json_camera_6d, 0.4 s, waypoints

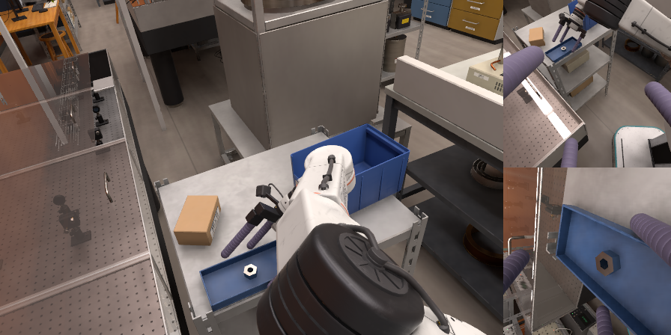R -3 190 724, -62 75 24, 3 -28 96, 116. L -79 254 86, 33 -14 94, 94 -6 -34, 116. Camera 642, -13 -78 -62
{"right": {"position": [-0.003, 0.190, 0.724], "rotation": [-0.785, -0.601, -0.150, 0.032, -0.281, 0.959], "gripper": 0.116}, "left": {"position": [-0.079, 0.254, 0.086], "rotation": [-0.105, -0.989, -0.106, 0.939, -0.064, -0.337], "gripper": 0.116}}

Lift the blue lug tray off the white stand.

{"right": {"position": [-0.004, 0.200, 0.729], "rotation": [-0.785, -0.601, -0.150, 0.033, -0.281, 0.959], "gripper": 0.116}, "left": {"position": [-0.079, 0.254, 0.086], "rotation": [-0.105, -0.989, -0.107, 0.940, -0.063, -0.336], "gripper": 0.116}}
